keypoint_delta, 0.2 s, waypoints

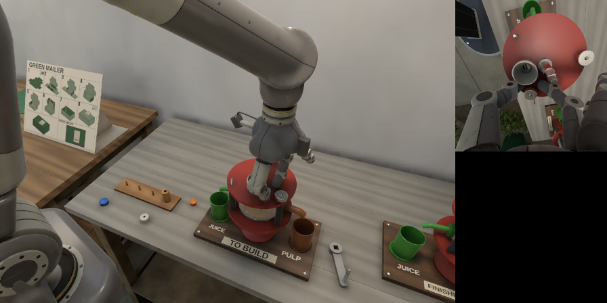R 86 430 425, 0 100 0, 64 0 77, 26, tips 0 -26 176, 30 124 157, 0 23 178, -30 124 157. Base. Camera 658, -2 61 79, 100 3 0

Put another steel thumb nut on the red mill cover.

R504500473501499505496499498t500501500i500501499m500500500r500500500
